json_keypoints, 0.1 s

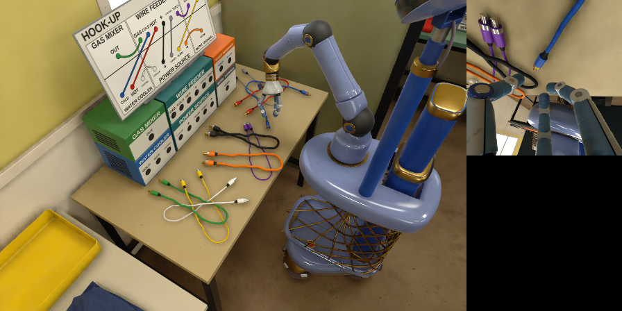R 427 -75 874, -30 40 -86, -80 -60 0, 29, tips 0 -43 146, 10 6 147, -11 6 147. Base. Camera -34 956 1911, 36 -53 -76, -85 -52 -4
{"arm": {"points": [463.3, -123.3, 978.0, 446.9, -60.2, 874.3, 407.7, -89.4, 874.3], "thumb": [0.0, -43.1, 146.4], "index": [10.3, 6.3, 146.9], "middle": [-10.5, 5.9, 147.0]}, "base": [0.0, 0.0, 0.000]}

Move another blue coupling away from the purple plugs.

{"arm": {"points": [463.5, -115.7, 977.6, 449.7, -50.3, 875.0, 409.0, -78.0, 874.6], "thumb": [0.0, -43.7, 146.8], "index": [10.4, 6.3, 147.0], "middle": [-11.2, 5.8, 146.8]}, "base": [0.1, -0.1, 0.000]}
